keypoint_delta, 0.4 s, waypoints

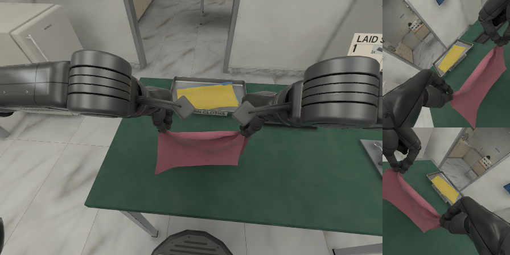R 133 335 255, 0 100 0, -21 0 98, 0, tips 16 42 125, 23 47 124, 6 50 127, -10 43 56, -22 42 51. L -70 336 273, 0 100 0, -28 0 -96, 0, tips 17 -39 125, 24 -51 126, 6 -45 124, -10 -43 56, -22 -42 51. Base. Head 6 49. Camera 516, 0 78 62, 100 0 0

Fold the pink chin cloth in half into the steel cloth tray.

R499504485499501499499501499t504537480i494484492m497480487r500500500l501499501 L498504485500501499500501499t503462480i494520490m499513491r500500500l500500500 B500500500 E501500
